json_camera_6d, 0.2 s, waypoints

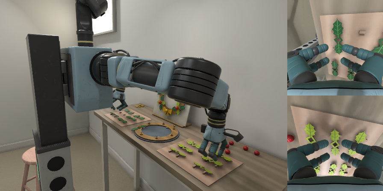R 260 239 673, -2 98 22, -70 14 -70, 25, tips 19 -21 109, 19 21 109, -19 21 109, -19 -21 109. L -187 102 1180, -24 97 7, 80 15 57, 27, tips 19 21 109, 19 -21 109, -19 -22 109, -19 21 109. Base. Camera 397, 1 -98 -22
{"right": {"position": [0.260, 0.239, 0.673], "rotation": [0.716, 0.164, -0.678, -0.697, 0.145, -0.702], "gripper": 0.025, "thumb": [0.019, -0.021, 0.109], "index": [0.019, 0.021, 0.109], "middle": [-0.019, 0.021, 0.109], "ring": [-0.019, -0.021, 0.109]}, "left": {"position": [-0.187, 0.102, 1.180], "rotation": [-0.546, -0.195, 0.815, 0.804, 0.154, 0.575], "gripper": 0.027, "thumb": [0.019, 0.021, 0.109], "index": [0.019, -0.021, 0.109], "middle": [-0.019, -0.022, 0.109], "ring": [-0.019, 0.021, 0.109]}, "base": [0.000, 0.000, 0.000]}

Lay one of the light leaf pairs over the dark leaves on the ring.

{"right": {"position": [0.261, 0.239, 0.673], "rotation": [0.716, 0.164, -0.678, -0.698, 0.144, -0.702], "gripper": 0.025, "thumb": [0.019, -0.021, 0.109], "index": [0.019, 0.021, 0.109], "middle": [-0.019, 0.021, 0.109], "ring": [-0.019, -0.021, 0.109]}, "left": {"position": [-0.199, 0.114, 1.197], "rotation": [-0.624, -0.195, 0.757, 0.743, 0.151, 0.652], "gripper": 0.027, "thumb": [0.019, 0.021, 0.108], "index": [0.019, -0.021, 0.110], "middle": [-0.019, -0.022, 0.109], "ring": [-0.019, 0.021, 0.109]}, "base": [0.000, 0.000, 0.000]}
